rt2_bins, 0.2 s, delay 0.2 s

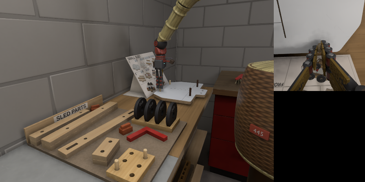R 171 -716 68, 0 0 -100, 75 66 0, 9. Base. Camera 707 321 390, -32 -90 -29, -94 34 -3

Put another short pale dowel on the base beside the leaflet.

0 128 128 127 128 128 128 255 128 128 128
